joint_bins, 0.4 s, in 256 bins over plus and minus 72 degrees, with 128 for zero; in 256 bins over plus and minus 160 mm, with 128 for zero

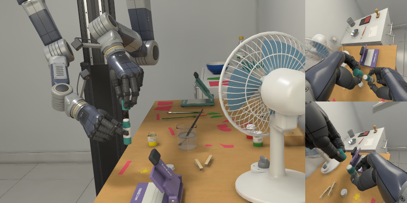R joints -78 22 67 54 62 -34 -29, 421 203 144, -17 85 -50, 98 20 -1, 6, tips 16 34 123, 16 64 124, 6 45 63, -10 42 56, -22 42 51. L joints -26 0 12 107 -31 -86 54, 428 215 228, 0 0 -100, -72 -69 0, 15, tips 15 -31 124, 23 -60 125, 6 -61 125, -10 -43 56, -22 -41 51. Torso joints 757. Camera 1439 460 462, -96 -16 -22, -15 99 -8

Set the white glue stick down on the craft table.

110 123 135 128 143 136 119 0 128 128 128 128 128 128 128 128 128 128 128 128 128 128 128 138 125 137 122 129 138 130 0 129 122 125 128 130 127 127 130 127 128 128 128 128 128 128 129
